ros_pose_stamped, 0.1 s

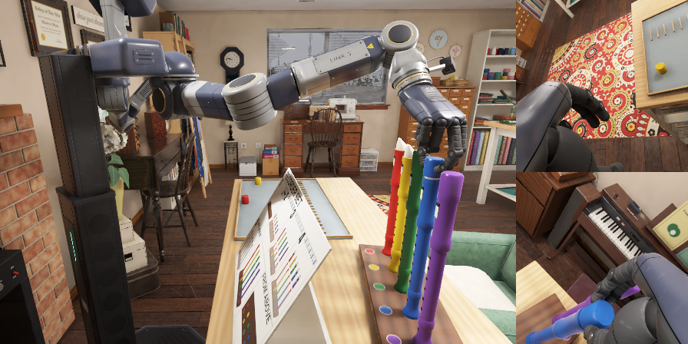R 221 -822 348, 1 -1 -100, -50 -87 0, 23, tips 15 26 124, 23 63 126, 6 64 125, -10 43 56, -22 42 51. L 444 246 329, 0 0 -100, -94 34 1, 50, tips 15 -15 124, 23 -79 126, 7 -79 125, -10 -41 66, -21 -39 59. Base. Camera -386 -968 496, 69 67 -29, 69 -72 -1
right_pose: {position: {x: 0.2211, y: -0.8219, z: 0.3481}, orientation: {x: 0.966, y: -0.259, z: 0.007, w: 0.004}}
right_gripper: {position: 0.0229}
right_thumb: {thumb_x: 0.0149, thumb_y: 0.0257, thumb_z: 0.1243}
right_index: {index_x: 0.0230, index_y: 0.0631, index_z: 0.1256}
right_middle: {middle_x: 0.0057, middle_y: 0.0641, middle_z: 0.1250}
right_ring: {ring_x: -0.0104, ring_y: 0.0433, ring_z: 0.0561}
right_little: {little_x: -0.0217, little_y: 0.0416, little_z: 0.0510}
left_pose: {position: {x: 0.4440, y: 0.2463, z: 0.3290}, orientation: {x: 0.575, y: -0.818, z: -0.002, w: 0.002}}
left_gripper: {position: 0.0496}
left_thumb: {thumb_x: 0.0154, thumb_y: -0.0147, thumb_z: 0.1238}
left_index: {index_x: 0.0234, index_y: -0.0794, index_z: 0.1255}
left_middle: {middle_x: 0.0068, middle_y: -0.0793, middle_z: 0.1250}
left_ring: {ring_x: -0.0100, ring_y: -0.0406, ring_z: 0.0656}
left_little: {little_x: -0.0211, little_y: -0.0390, little_z: 0.0592}
base: {forward: 0.0000, left: 0.0000, turn_left: 0.000}

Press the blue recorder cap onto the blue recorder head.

right_pose: {position: {x: 0.2213, y: -0.8220, z: 0.3481}, orientation: {x: 0.966, y: -0.259, z: 0.006, w: 0.004}}
right_gripper: {position: 0.0083}
right_thumb: {thumb_x: 0.0158, thumb_y: 0.0497, thumb_z: 0.1168}
right_index: {index_x: 0.0219, index_y: 0.0501, index_z: 0.1216}
right_middle: {middle_x: 0.0054, middle_y: 0.0536, middle_z: 0.1209}
right_ring: {ring_x: -0.0097, ring_y: 0.0428, ring_z: 0.0559}
right_little: {little_x: -0.0213, little_y: 0.0416, little_z: 0.0510}
left_pose: {position: {x: 0.4442, y: 0.2464, z: 0.3289}, orientation: {x: 0.575, y: -0.818, z: -0.001, w: 0.002}}
left_gripper: {position: 0.0493}
left_thumb: {thumb_x: 0.0154, thumb_y: -0.0148, thumb_z: 0.1239}
left_index: {index_x: 0.0234, index_y: -0.0796, index_z: 0.1255}
left_ring: {ring_x: -0.0101, ring_y: -0.0403, ring_z: 0.0650}
left_little: {little_x: -0.0208, little_y: -0.0389, little_z: 0.0592}
